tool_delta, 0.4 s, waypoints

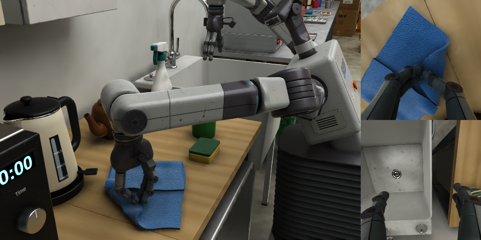R 135 311 1379, 0 100 0, -42 0 -91, 126, tips 0 -75 146, 12 74 147, -12 74 147. L -95 475 656, 9 99 6, -81 11 -57, 1, tips 0 12 146, 12 -6 148, -12 -7 147. Camera 501, 0 40 92, 100 0 0

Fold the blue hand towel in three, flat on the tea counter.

R500500500500500500500 L500502477500500500499t500490496i500508496m500508497
